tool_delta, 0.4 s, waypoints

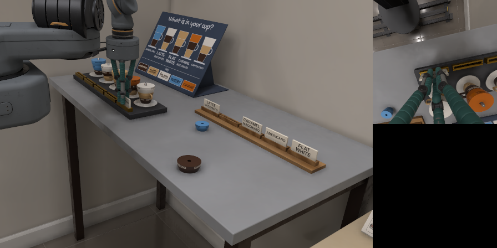R -184 394 1100, -1 100 1, -91 -2 41, 10. Base. Camera 444, 2 39 92, 100 -5 0

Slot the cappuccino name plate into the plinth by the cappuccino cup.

R499499501500500500522 B500501500
